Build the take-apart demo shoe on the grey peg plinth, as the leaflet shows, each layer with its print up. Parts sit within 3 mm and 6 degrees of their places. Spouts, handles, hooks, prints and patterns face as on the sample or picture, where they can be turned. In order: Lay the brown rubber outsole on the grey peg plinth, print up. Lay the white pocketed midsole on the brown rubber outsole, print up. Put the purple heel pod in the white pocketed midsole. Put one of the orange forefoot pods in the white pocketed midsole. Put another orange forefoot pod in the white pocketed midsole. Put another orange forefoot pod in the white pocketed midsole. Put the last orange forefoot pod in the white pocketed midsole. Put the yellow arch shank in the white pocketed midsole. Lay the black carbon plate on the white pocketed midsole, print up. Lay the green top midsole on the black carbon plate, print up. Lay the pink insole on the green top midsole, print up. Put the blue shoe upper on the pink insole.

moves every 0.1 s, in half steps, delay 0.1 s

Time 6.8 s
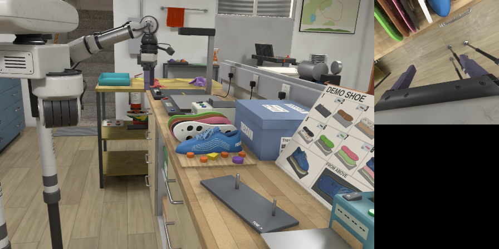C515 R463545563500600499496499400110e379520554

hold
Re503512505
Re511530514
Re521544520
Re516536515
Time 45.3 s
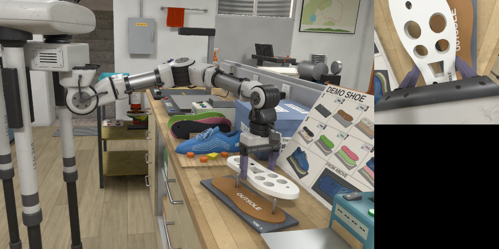C515 R551591464501600501408502460084e496525536

R459498462
R469502472500496500500
R481504482
R492504492
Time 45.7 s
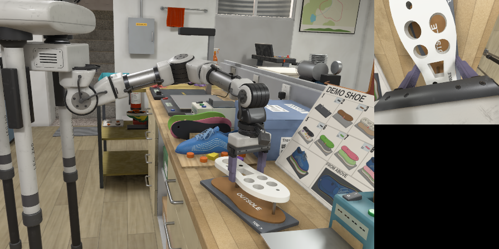C515 R542590456501600501410501457084e495522533

hold
R500502500
hold
hold
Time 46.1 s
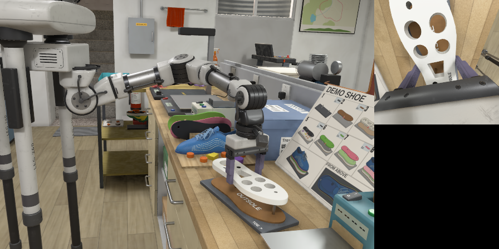C515 R540591455501600501410501457084e495522533

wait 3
R500502502500498500500
R500506502
R500512502
R500514500
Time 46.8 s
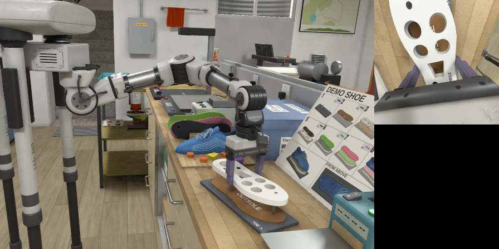C515 R541592455501600501410501456084e495522533

R500518500
R498524498
R500530498e502508500
R500532500
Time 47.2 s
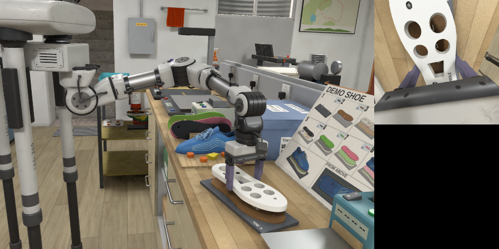C515 R540596455501600501410501456084e496525533

R500528500
R500524500
R500516500
R500510500
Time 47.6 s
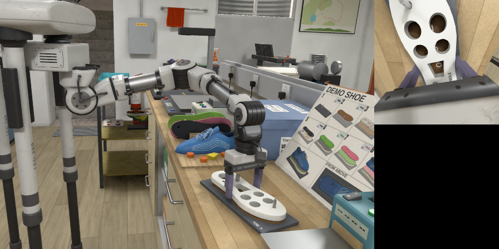C515 R540602455501600501410501456084e497527533

hold
hold
R500502500500500500510
R500502500500500500509
hold
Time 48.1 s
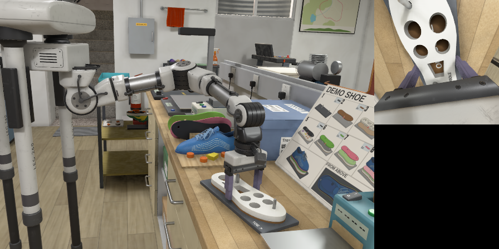C515 R540603455500600500410501456084e497528533

hold
R500498500
R500488502
R500476502
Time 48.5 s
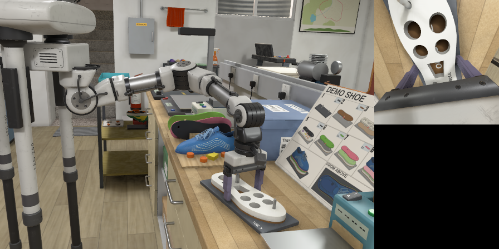C515 R540603455500600501410501456093e497528533

R502462508
R503452520502498502500e490470510
R503450540e485466524
R506456560504498501460e482470537
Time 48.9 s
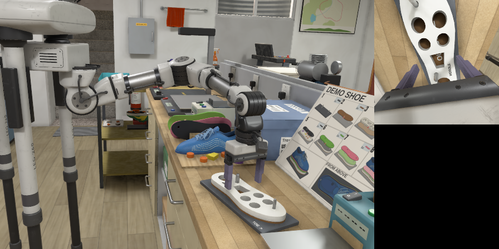C515 R541594458500600502411501455093e496524535

R508472578505498503460e481482550
R508488590507498505460e480488554
R507498595507498505460e480492554
R510500596507498505500e477494552
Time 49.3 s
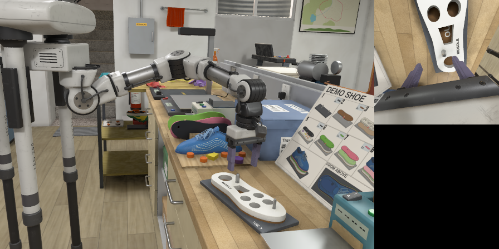C515 R543589475498600505411501454068e492520544

R511502600507498503500e475496553
R510504605507498505500e473498553
R510506606507496505500e474498549
R510506606507496505500e474500547
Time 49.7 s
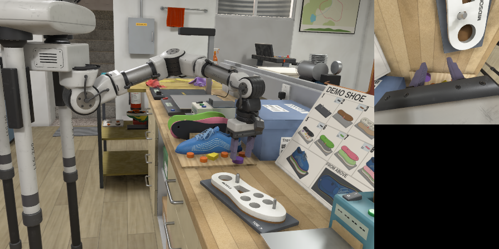C515 R545589497495599510412500453050e487519556

R511506600507498505500e476500540
R508508590505498503500e481502533
R506512570505498503500e483504526
R505514550e491506516
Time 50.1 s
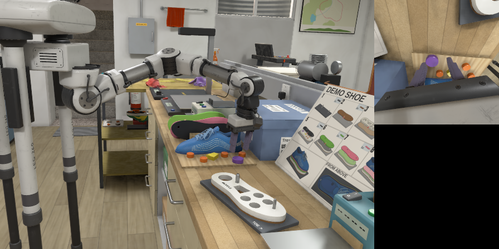C515 R547591517492599514413500451050e482519565

R504512526
R502510510
hold
hold
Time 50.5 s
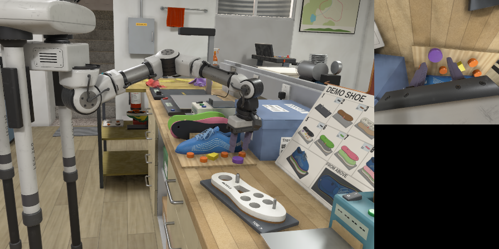C515 R547593522492599515413500451050e480520567

hold
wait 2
R500506500
R500514500
R502524500502498500500
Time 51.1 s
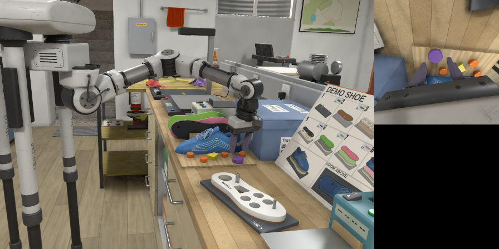C515 R547594522492599515413500451050e480520567

R504530499
R502532500
R502526500
R500516500
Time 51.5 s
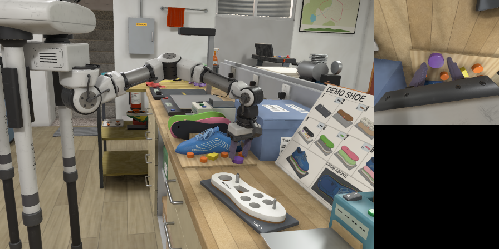C515 R548600522492598515413500450050e482523567

R500510500
hold
hold
R500500500500500500484
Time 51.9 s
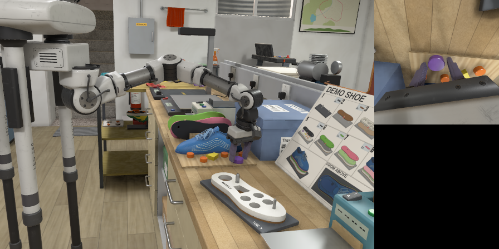C515 R548602522492598515413501450050e482525567

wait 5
R500500500500500500492
hold
hold
R500494500
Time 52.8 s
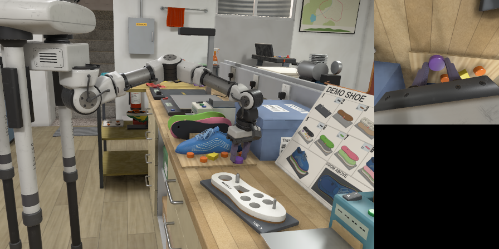C515 R548602522492598515413501450040e482525567

R499488496
R494480483e502482489
R488476464500502500500
R478474441500504500500
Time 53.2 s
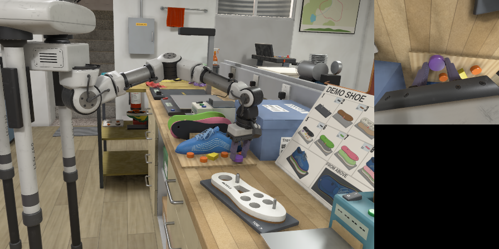C515 R547599519492598516413501450040e482523567

R472478424
R470482413500504502500e518488463
R466486405e521486456
R466488403498504500500e520488454
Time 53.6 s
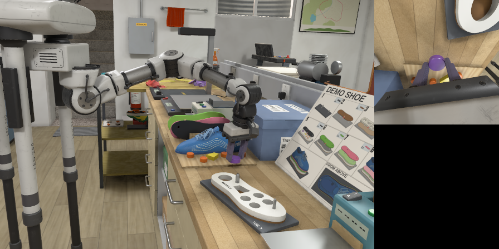C515 R541595503492598516412500452040e484520561

R466490405498504500500e524510460
R469494411500504500500e526524461
R471498418500504500500
R477502434
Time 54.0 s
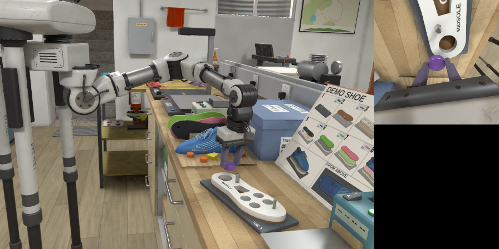C515 R534593483492598516411500455040e490521551

R483506453
R492510473
R497510488
R500506498
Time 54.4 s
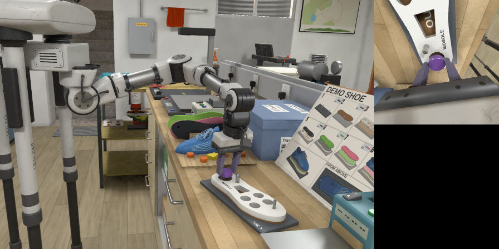C515 R531595474492598516410500455040e493523545

hold
hold
R500502500
hold
R500500500
